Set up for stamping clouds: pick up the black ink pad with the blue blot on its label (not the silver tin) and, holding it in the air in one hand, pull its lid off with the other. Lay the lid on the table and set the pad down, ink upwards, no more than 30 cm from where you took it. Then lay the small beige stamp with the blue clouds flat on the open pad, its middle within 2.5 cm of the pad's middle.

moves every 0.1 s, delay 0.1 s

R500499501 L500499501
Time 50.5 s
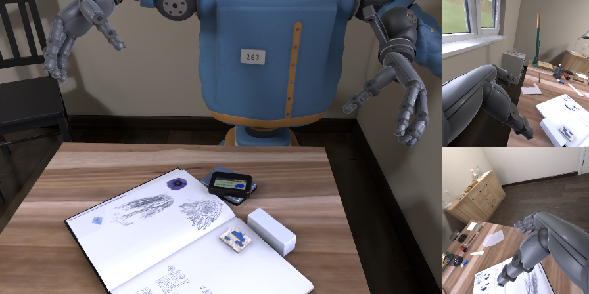C535 R442559402530554422405527482096t517487622i529606624m506607625r482607621e395530496 L567586394439567458450509586096t517513622i529394624m506393625r482393621e649596454

Rm500498500
Rm500481499r501490501
Rm500456486r504458495
Ri500499500m500445464r505437468
Rm500460458r503450449
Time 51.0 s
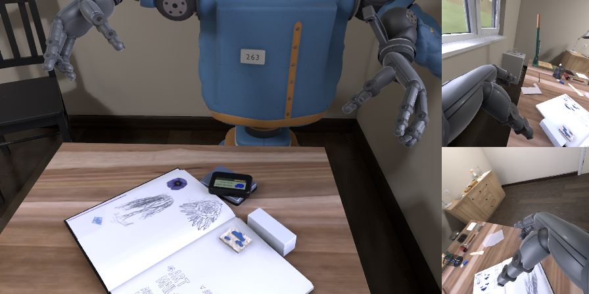C535 R441559402530554422405527482085t517487622i529606624m506572617r485576620e395531496 L567586394439567458450508586096t517513622i529394624m506393625r482393621e648596454

Rm500483470r501479455
hold
Rm500499494r500500492
Rm500500495
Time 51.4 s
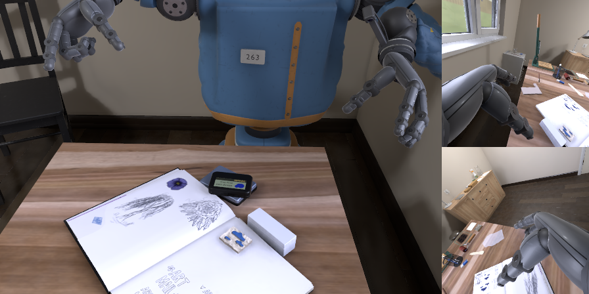C535 R441559402530555422405527482071t517487622i529605624m506544579r487541569e395531496 L567586394439567458450508586096t517513622i529394624m506393625r482393621e648596454

Rm500500497 Lm500502500
Lm500519499r501511502
Lm500544486r504542495
Li500501500m500554464r505563468
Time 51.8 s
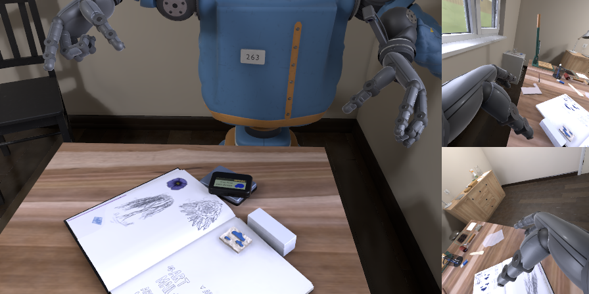C535 R441559402530555422405527482071t517487622i529605624m506544575r487540567e395531496 L567586394439567458450508586096t517513622i529394624m506407624r483401622e648596454

Lm500540458r503550450
Lm500517470r501522458
hold
Lm500501494r500501493
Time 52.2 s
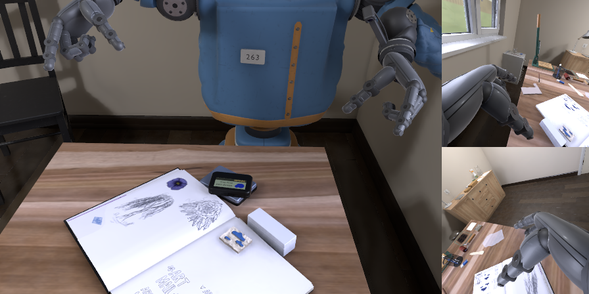C535 R441559402530554422405527482071t517487622i529605624m506544575r487540567e395531496 L567586394439567458450508586071t517513622i529395624m506456580r487460573e648596454

Lm500500496r500500495
R499503503500498499500 L501500501m500500497r500499496
R496510505500495498500 L501501500501501500500
R491519507500491497500 L500503499501503500500
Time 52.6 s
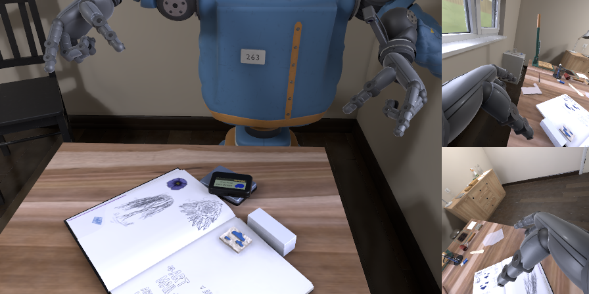C535 R441560402532554423406528480071t517487622i529605624m506544575r487540567e395532497 L567586393439567458450508586071t517513622i529395624m506456575r487460567e649596454

R488527509500487495500 L499505498501504499500
R487532510500485494500 L498507498502504499500
R487534510500485494500e504586526 L498507497503504499500
R491535509501485496500e511568525 L499508497503504499500
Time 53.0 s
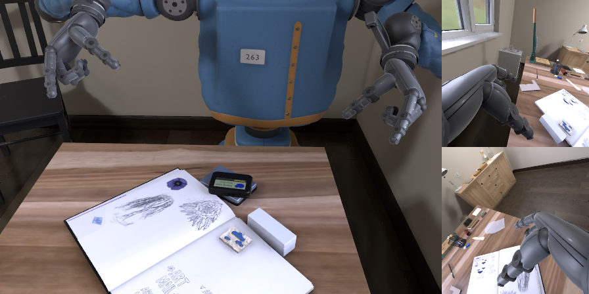C535 R437573406551551431414535462071t517487622i529605624m506544575r487540567e390564505 L566589392437569464456506589071t517513622i529395624m506456575r487460567e650596455

R497536509501484498500e514550523 L500508498502504500500
R507535507501483500500 L500508498502504500500
R516533505501484502500 L500508499502504499500
R526531503500484505500 L500509500502504499500
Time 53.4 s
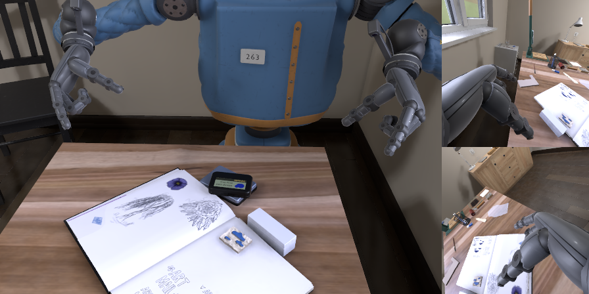C535 R437589410568551447427537443071t517487622i529605624m506544575r487540567e395587515 L565593391436571471461503592071t517513622i529395624m506456575r487460567e651596456

R532529502500485507500i500499501 L500509501502504499500i500501501
R535525502500487508500t500506502i499490502 L500509502502504499500t500494502i499510502
R536521500500488509500t500511502 L501509503502504499500t500489502
R534517500500490508500e488462472 L501508503502503500500t500488501
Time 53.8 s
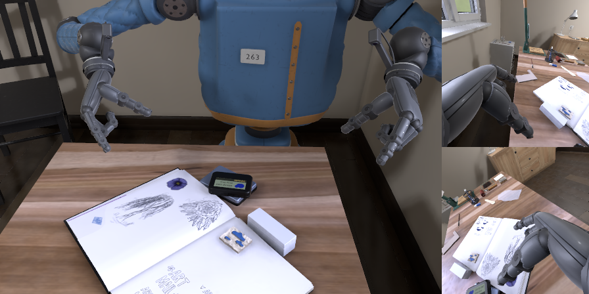C535 R452603411572558462438530428064t517490623i528599625m506544575r487540567e395586514 L565598392435573477467501594065t517510623i528401625m506456575r487460567e652597458

R526513501500493506500t500505500i500497500e493477477 L501506503502502500500t500495500i500503500
R520510501500494505500t500506501i500494501m500500499e503509481 L501504503501502499500t500497500i500503500
R520508500500495505500t500499500i500502500e510531481 L500504503501502499500t500498500
R524509500500494506500t500507501i500494501e514538479 L500505504502502500500t500499500i500500499
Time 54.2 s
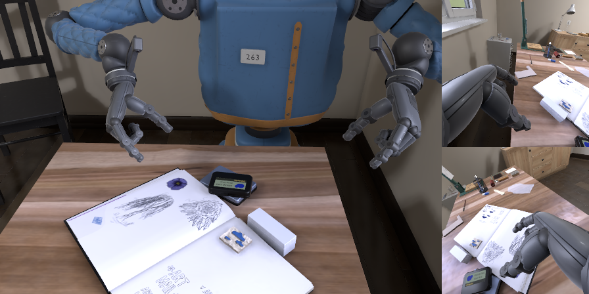C535 R463609410570565471444525421051t517500624i528592626m506544575r487540567e392579504 L565601393435574481471499596053t517501624i528407626m506456575r487460567e653597460

R533512499499492508500t500525500i498477499m500500497r500500498 L501507505502503500500t500486501i499512501m500500498r500500499
R541516498499491510500t502544495i496458494r500500497 L502510506502504499500t500499500i500501500m500500499r500500499
R545517498499490511500t500491498i501510498m500500501r500500501e530538460 L502511507502504499500t500489500i499510500
R546517499499489511500t499487499i501514500e531530461 L502510508502504500500t500505499i501495499m500500501r500500501
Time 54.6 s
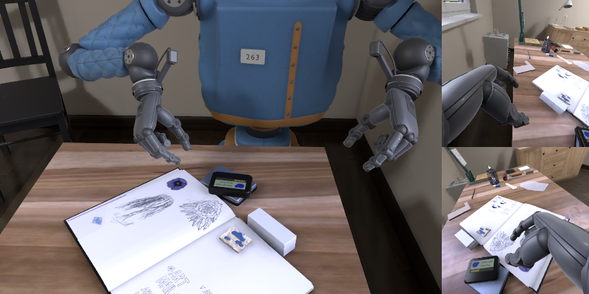C535 R479616409564574478451517414007t518530623i525563624m506544572r487540564e401597492 L566606395435575487475496597043t517494624i527413626m506456574r487460566e654597462

R545517499499489511500t499478500i502521500e535527464 L501510508502504500500
R543517499499490511500t500487499i501511499m500500501 L501510508502504499500
R537515499500492509500t500489500i501510500 L501508506502503499500t500503500i500498500
R530512499500493507500 L501507505501502499500
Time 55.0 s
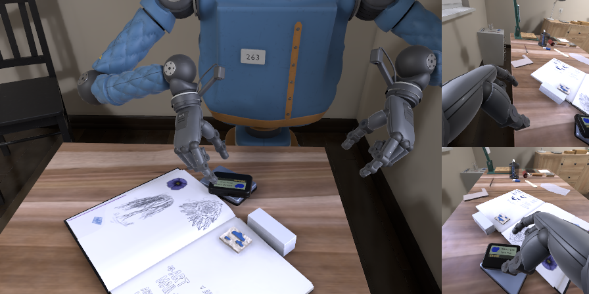C535 R498624409553584487464508407047t517503624i528590625m506544575r487540567e416610477 L566611398435576493481493598048t517497624i528409625m506456575r487460567e657596465

R522508500500495505500 L500505504501502500500
R515505501500496503500 L500503504
R507502501
R502500501
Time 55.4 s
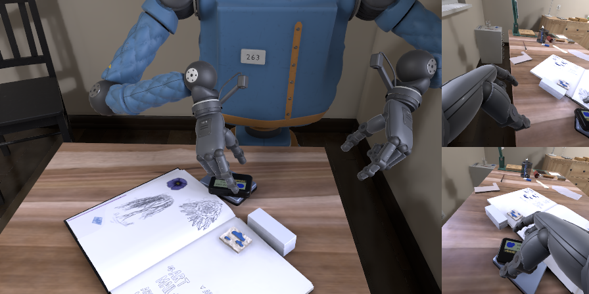C535 R507628408548587491470506405054t516498624i528594625m506544575r487540567e424613469 L567613399435576496483492598049t517498624i528409625m506456575r487460567e658596466

R500499501499500500500
hold
R500499501500500500500
hold
hold
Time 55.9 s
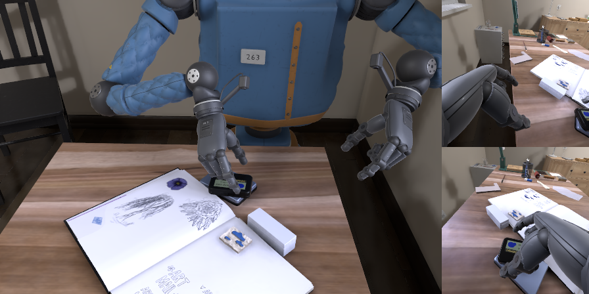C535 R507628408548587490470506405054t516498624i528594625m506544575r487540567e425614469 L567613399435576495483492598049t517498624i528409625m506456575r487460567e658596466

R499497501 L499498502
hold
R499498501
L500498501
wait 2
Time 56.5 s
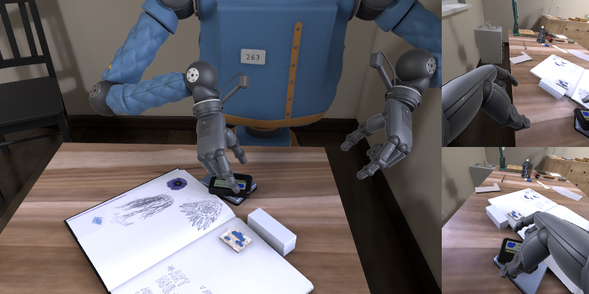C535 R507628408548587490470506405054t516498624i528594625m506544575r487540567e425613469 L566613400435576496483492598049t517498624i528409625m506456575r487460567e658596466

R501500501
R502502501
R502503501
R502503500
R503503500
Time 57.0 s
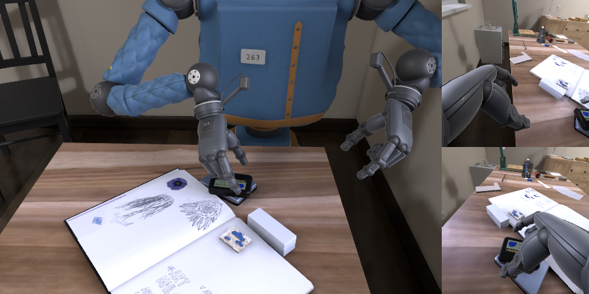C535 R507629409548587490470506405054t516498624i528594625m506544575r487540567e425614469 L566613400435576495483492598049t517498624i528409625m506456575r487460567e658596466

R503504501
R503504501
R503503501
R502503501
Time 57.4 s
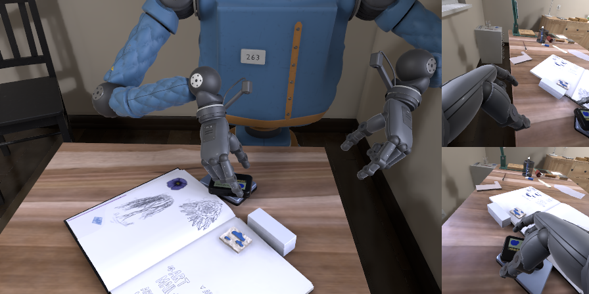C535 R509631408548587490470506405054t516498624i528594625m506544575r487540567e426615469 L566613400435576495483492598049t517498624i528409625m506456575r487460567e658596466

R502504501
R501503501
R500502501
R499501500
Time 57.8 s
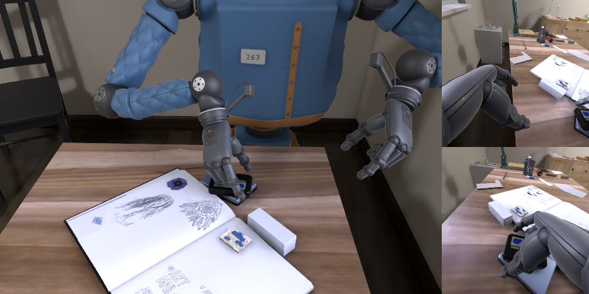C535 R510633408548587490470506405054t516498624i528594625m506544575r487540567e427616470 L566613400435576495483492598049t517498624i528409625m506456575r487460567e658596466

R499501500
R500501501
R500501501
R500501501
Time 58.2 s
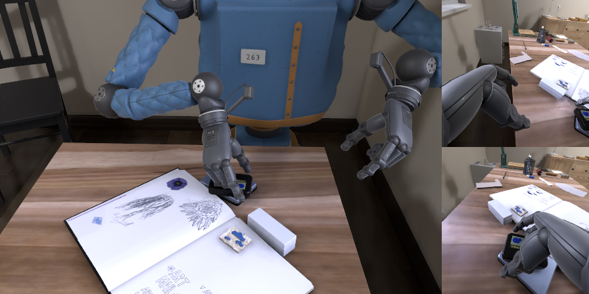C535 R510634408548587490470506405054t516498624i528594625m506544575r487540567e427616470 L566613400435576495483492598049t517498624i528409625m506456575r487460567e658596466

R500501501
R500502501
R500503501
R500499501
hold
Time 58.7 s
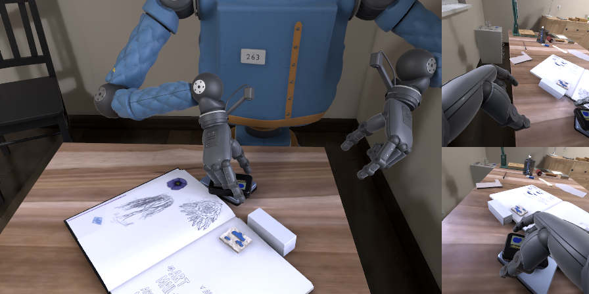C535 R510635408547588490470505405054t516498624i528594625m506544575r487540567e427616470 L566613400435576495483492598049t517498624i528409625m506456575r487460567e658596466

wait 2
Rr500501500
hold
R499498501
R499497501
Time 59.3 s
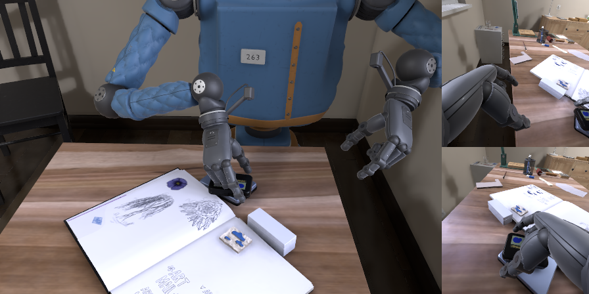C535 R510635408547588490470506405054t516498624i528594625m506544575r487541567e427616470 L566613400435576495483492598049t517498624i528409625m506456575r487460567e658596466

R497497501
R492497501
R489498502t501504500i500495500r500499500
R488499502500499500500t500510500i499490500
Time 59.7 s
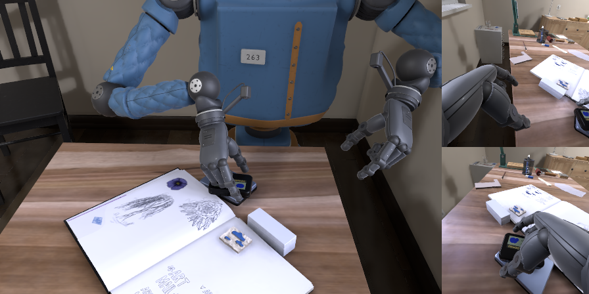C535 R507634408548587490470506405054t516499624i528594625m506544575r487541567e425615471 L566613400435576496483492598049t517498624i528409625m506456575r487460567e658596466

R490500501t500510500i499489500
R494500501t500510500i499489500
R497500501t500509500i499489500
Rt501505500i500494500
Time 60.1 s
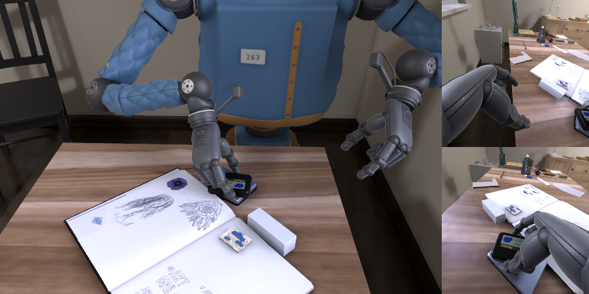C535 R504634409548587491471506404039t517508624i527583625m506544575r487540567e421613473 L566613400435576495483492598049t517498624i528409625m506456575r487460567e658596466

Rt501520498i498480497m500500497r500500497
Rt502535493i497467491
Rt503539492i497463489m500500497r500500497
Rt505540491i497461488m500500497r500500497
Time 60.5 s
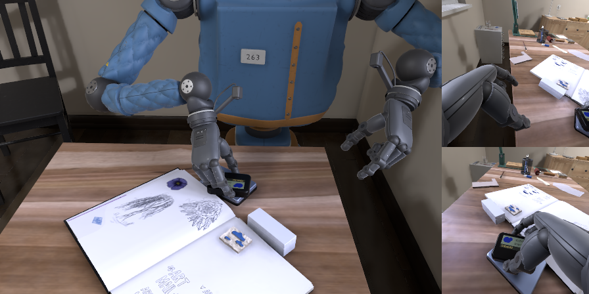C535 R504634409548587491471506405036t515510624i527581625m506544572r487540564e421613473 L566613400435576495483492598049t517498624i528409625m506456575r487460567e658596466

Rm500500497r500500497
Rm500500497r500500497
Rm500500497r500500497
R500495501 L499499501
